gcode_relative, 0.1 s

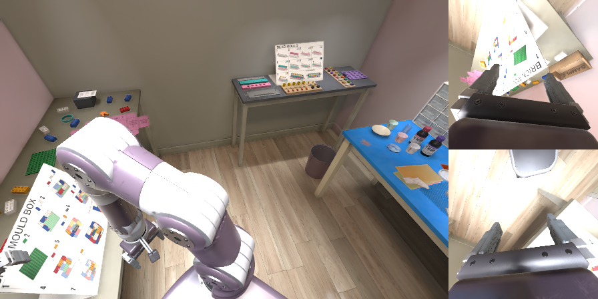R 322 -136 148, 0 0 -100, 0 100 0, 94. L 507 109 311, 40 -14 -90, 31 95 -1, 94. Base. Head -57 46. Camera -16 -68 867, 38 -59 -72, -84 -54 0

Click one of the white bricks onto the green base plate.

M100 (base) -2.2 -33.5 2.3
